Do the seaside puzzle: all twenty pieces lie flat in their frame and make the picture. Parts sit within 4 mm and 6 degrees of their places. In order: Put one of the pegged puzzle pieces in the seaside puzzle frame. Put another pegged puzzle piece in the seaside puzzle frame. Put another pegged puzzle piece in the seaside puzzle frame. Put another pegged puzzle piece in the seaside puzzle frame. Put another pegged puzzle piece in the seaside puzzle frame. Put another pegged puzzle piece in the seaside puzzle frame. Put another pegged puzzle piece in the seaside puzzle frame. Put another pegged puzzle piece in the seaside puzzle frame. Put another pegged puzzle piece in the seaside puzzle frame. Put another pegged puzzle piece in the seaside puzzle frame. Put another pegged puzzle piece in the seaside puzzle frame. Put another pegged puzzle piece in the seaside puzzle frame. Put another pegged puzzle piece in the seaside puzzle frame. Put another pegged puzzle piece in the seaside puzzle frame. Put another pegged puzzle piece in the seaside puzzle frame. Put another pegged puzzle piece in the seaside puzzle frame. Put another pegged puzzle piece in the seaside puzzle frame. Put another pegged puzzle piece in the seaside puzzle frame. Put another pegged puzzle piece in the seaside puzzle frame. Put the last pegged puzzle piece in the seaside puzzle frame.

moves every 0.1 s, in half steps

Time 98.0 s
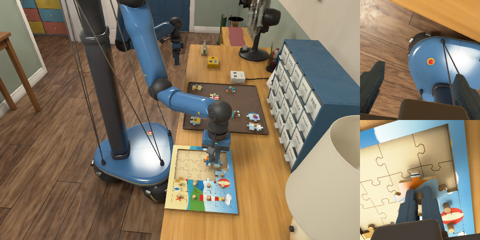C540 R532680395500600501599500486011e483637457 L499681606500600500511500401094e424641585

R465500425498476500500
R478498452498484500500
R489498477500492500500
R497500492
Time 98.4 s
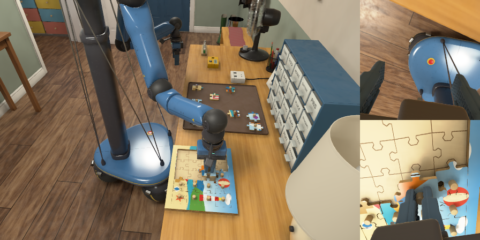C540 R528680387500600500600500496011e483635451 L499681606500600500511500401094e424641585

hold
hold
hold
R500506500
R500514502
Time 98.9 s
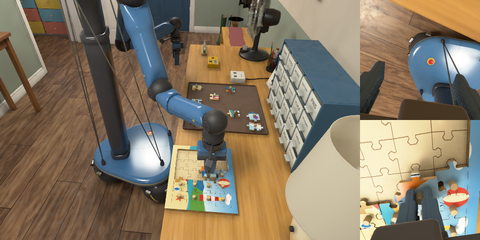C540 R528681387500600500600500496011e483635451 L499681606500600500511500401094e424641585

R500520502
R500520502
R500518500
R500516500
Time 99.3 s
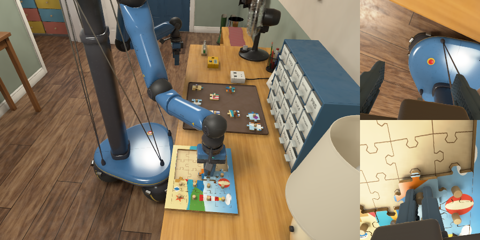C540 R528685387500600500600500496011e483635452 L499681606500600500511500401094e424641585

R500512500
R500508500
hold
hold
R498502500500500500517
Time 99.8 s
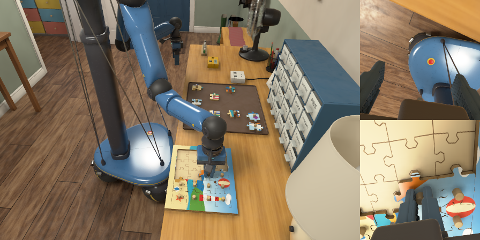C540 R528687387500600500600500496011e483635452 L499681606500600500511500401094e424641585

hold
hold
hold
hold
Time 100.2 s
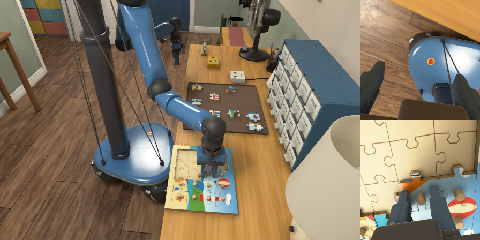C540 R528687387500600500600500496028e483636452 L499681606500600500511500401094e424641585

hold
R500494500
R500486500
R503480506
R506474513
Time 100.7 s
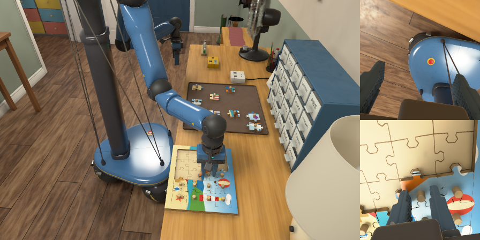C540 R528685387500600500600500496028e483636452 L499681606500600500511500401094e424641585

R510476535
R519488562
R528496589
R535500611
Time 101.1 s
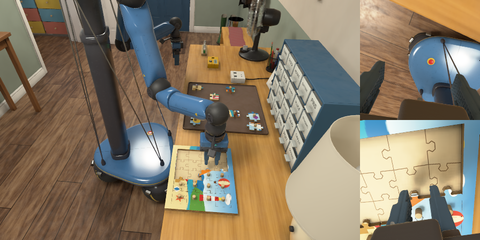C540 R532681397500600500600500496028e481639459 L499681606500600500511500401094e424641585

R540500622
R541500628
R541500628500498500500
R540500626
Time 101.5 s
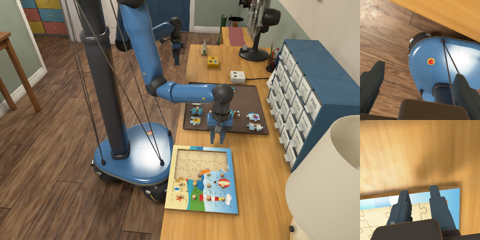C540 R541681428500600499600500496028e478642472 L499681606500600500511500401094e424641585

R540500626
R541502628
R541500628
R541500628
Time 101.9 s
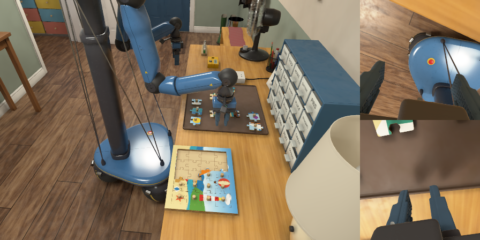C540 R550681456500600499600500497028e476643479 L499681606500600500511500401094e424641585

R540500626
R543500628
R543500628504498500500
R543500628
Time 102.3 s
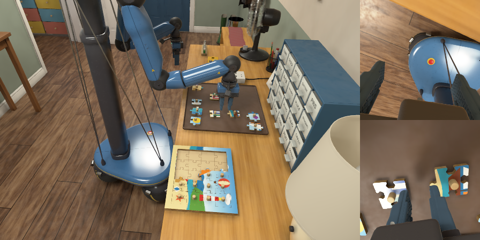C540 R558681480500600499600500497028e482642484 L499681606500600500511500401094e424641585

R543500628
R543498628
R542498626
R540498624
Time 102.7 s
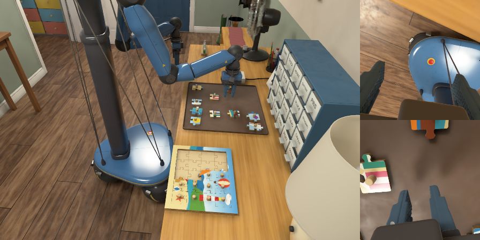C540 R568681512500600500600500497028e492638493 L499681606500600500511500401094e424641585

R537500613
R531502593
R521504564
R512504535
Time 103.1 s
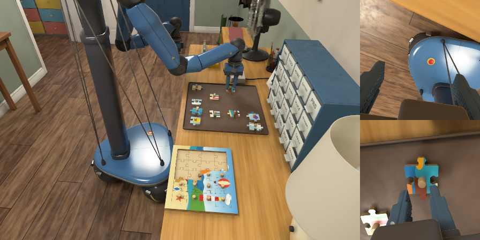C540 R574682532500600500600500497028e501633502 L499681606500600500511500401094e424641585

R506504513
R502500504
hold
hold
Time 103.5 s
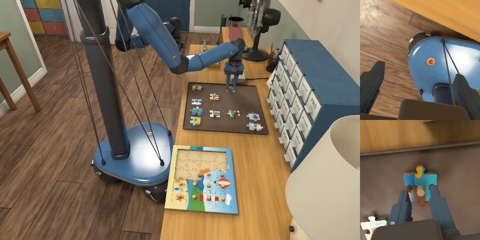C540 R575683534500600500600500497028e502633502 L499681606500600500511500401094e424641585

R502500500
R502504500
R500510500
R500516500
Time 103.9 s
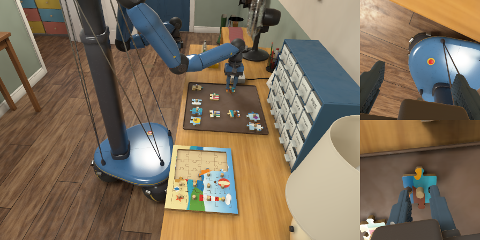C540 R575684534500600500600500497028e502632502 L499681606500600500511500401094e424641585

R500518500
R500514500
R500510500
R500506500500498500472
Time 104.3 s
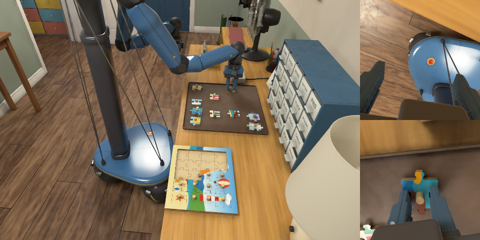C540 R575687534500600500600500498028e502633502 L499681606500600500511500401094e424641585

hold
hold
hold
hold
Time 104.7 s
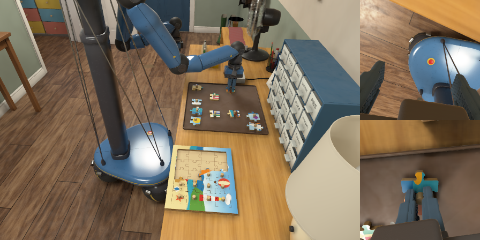C540 R575687534500600500600500498011e502633502 L499681606500600500511500401094e424641585

hold
R500496500
R500488500
R498476498500502500500
R497464494500504500500
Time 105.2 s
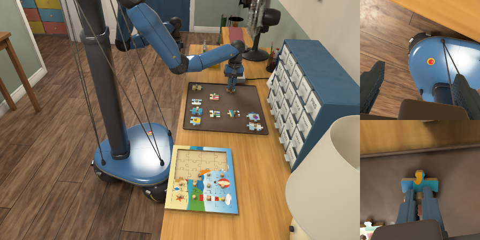C540 R575685534500600500600500498011e502633502 L499681606500600500511500401094e424641585

R492466479498512500500
R483480458498526500500
R472494431500542500500
R461500406500556500500
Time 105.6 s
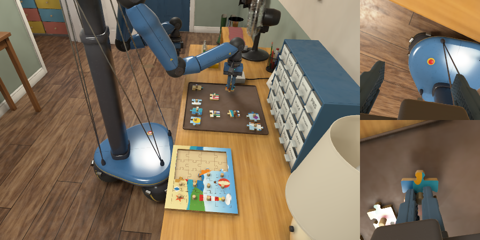C540 R571680524500600500598500478011e497636498 L499681606500600500511500401094e424641585

R455500390500564500500
R453500385500570500500
R451500383500572502500
R452500381498572502500
